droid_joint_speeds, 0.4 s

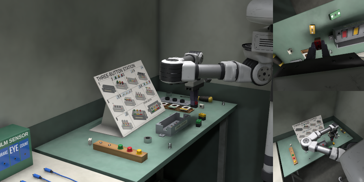R joints -48 93 91 133 88 88 98, 570 -111 89, -1 0 -100, 6 100 0, 19. Torso joints 629. Camera -209 1552 675, 54 -80 -28, -83 -56 -1

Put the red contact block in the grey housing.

[-0.62, 0.00, 0.04, -0.03, 0.03, -0.02, 0.56, 1.00, 0.000]
